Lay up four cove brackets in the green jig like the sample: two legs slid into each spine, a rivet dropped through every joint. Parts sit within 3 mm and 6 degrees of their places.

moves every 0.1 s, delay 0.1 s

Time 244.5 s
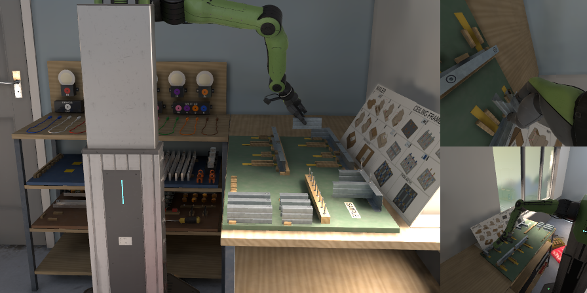C516 R589624739559576474519519596000t516539624i523550626m507551625r490543556e542520690

hold
hold
hold
hold
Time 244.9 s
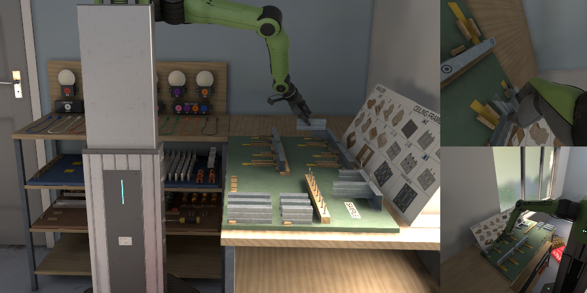C516 R591624737558576473521518596000t516539624i523550626m507551625r490543556e542520689

hold
hold
R502500496499500500500
R505501491
R507503489499500500500e499504495
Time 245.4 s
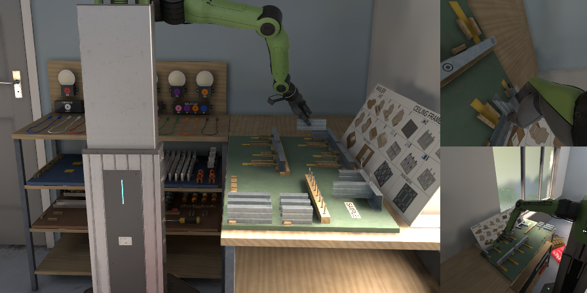C516 R592624736558576472521519596000t516539624i523550626m507551625r490543556e542520690

R507506488e498508492
R505512492502500500500
R501518496504499500500
R499524498504499500500t504520492
